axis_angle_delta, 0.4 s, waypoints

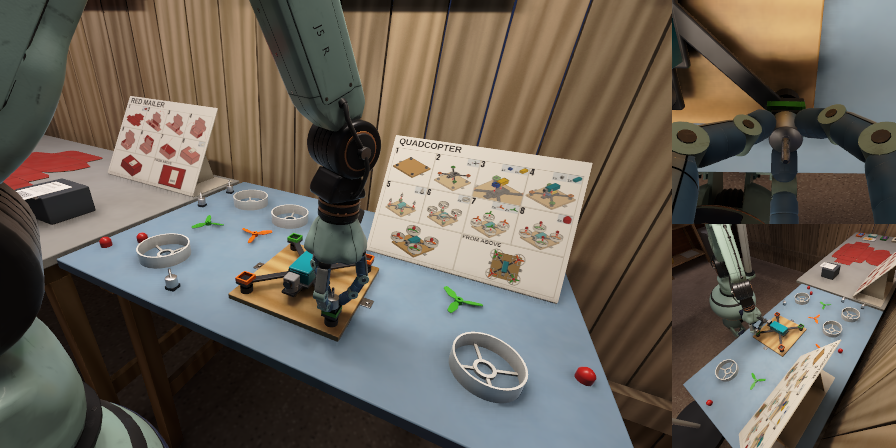R 300 -149 66, 0 0 -100, -50 -87 0, 16, tips 0 -15 146, 14 8 146, -14 8 146. Base. Camera -82 -297 406, 83 33 -45, 40 -92 7

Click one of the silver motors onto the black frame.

position: 0.0 0.0 -0.9; gripper: 0.0; thumb: 0.0 1.9 -1.1; index: -2.5 -1.3 -1.6; middle: 2.4 -1.4 -1.7
base: 0.0 0.0 0.0
